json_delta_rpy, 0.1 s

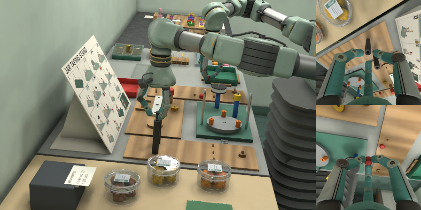R 432 -272 905, 0 0 -100, -44 -90 0, 15, tips 0 -15 146, 13 8 146, -14 8 146. L 626 168 925, 0 0 -100, 100 -5 0, 28, tips 0 22 146, 19 -11 146, -19 -11 146. Base. Camera 651 1430 1462, -2 -93 -38, -100 0 6

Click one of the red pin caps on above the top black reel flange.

{"right": {"position": {"x": -10.7, "y": 13.3, "z": 8.1}, "rotation": {"roll": 0.0, "pitch": 0.1, "yaw": 2.7}, "grip": 0.00}}
